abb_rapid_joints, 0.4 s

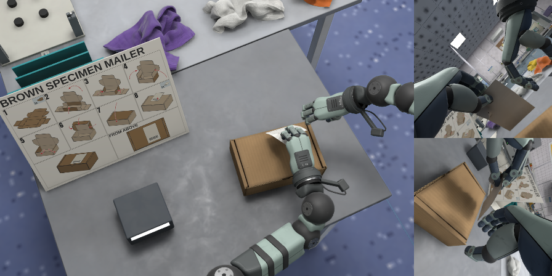R joints 128 39 14 87 -7 -30 -92, 576 -272 130, 19 -1 -98, 41 91 7, 40, tips 13 13 104, 18 65 105, 4 66 105, -10 66 102. L joints 63 -7 81 81 -63 61 -148, 562 -174 178, 75 -19 -63, -61 17 -77, 0, tips 13 -38 103, 18 -45 105, 3 -44 105, -10 -37 100. Torso joints 695. Base. Camera 225 228 1287, 36 -18 -92, -49 -87 -2
T_ROB_R: MoveAbsJ [128.1,39.2,14.0,86.9,-7.5,-29.8,-91.7], vmax, fine, tool0;
T_ROB_R: g_MoveTo 39.8;
T_ROB_R: Set_thumb [12.7,13.1,104.4];
T_ROB_R: Set_index [17.5,65.3,105.4];
T_ROB_R: Set_middle [3.7,65.6,105.3];
T_ROB_R: Set_ring [-10.3,66.2,102.3];
T_ROB_L: MoveAbsJ [62.6,-6.9,81.3,81.0,-62.9,61.1,-147.9], vmax, fine, tool0;
T_ROB_L: g_MoveTo 0.0;
T_ROB_L: Set_thumb [13.0,-37.8,103.1];
T_ROB_L: Set_index [17.9,-44.6,104.8];
T_ROB_L: Set_middle [3.2,-44.4,105.2];
T_ROB_L: Set_ring [-9.6,-36.5,99.5];
Set_torso [694.9];
Set_base [0.0,0.0,0.0];

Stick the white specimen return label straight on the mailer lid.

T_ROB_R: MoveAbsJ [128.1,39.1,14.0,86.9,-7.4,-29.7,-91.6], vmax, fine, tool0;
T_ROB_R: g_MoveTo 39.6;
T_ROB_R: Set_thumb [13.1,12.7,103.8];
T_ROB_R: Set_index [17.7,64.7,105.5];
T_ROB_R: Set_middle [3.7,65.8,105.4];
T_ROB_R: Set_ring [-10.4,66.0,102.3];
T_ROB_L: MoveAbsJ [61.7,-5.4,81.9,81.7,-59.8,59.0,-145.8], vmax, fine, tool0;
T_ROB_L: Set_thumb [17.7,-62.9,89.1];
T_ROB_L: Set_index [16.4,-25.7,94.7];
T_ROB_L: Set_middle [4.5,-33.3,98.7];
